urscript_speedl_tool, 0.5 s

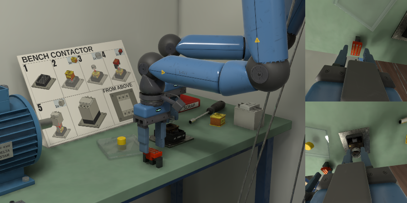R 51 484 1436, -1 100 0, 73 0 68, 28. L -4 501 1244, 0 100 0, 73 0 68, 50. Base. Camera 559, 0 29 96, 100 1 0

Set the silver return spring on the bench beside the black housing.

speedl(in_tool([-0.139, 0.061, -0.013, 0.00, 0.00, 0.00]), a=5) # right
rq_move(189) # right
speedl(in_tool([0.001, 0.000, -0.010, 0.00, 0.00, 0.00]), a=5) # left
rq_move(120) # left
set_base([0.000, 0.000, 0.000])
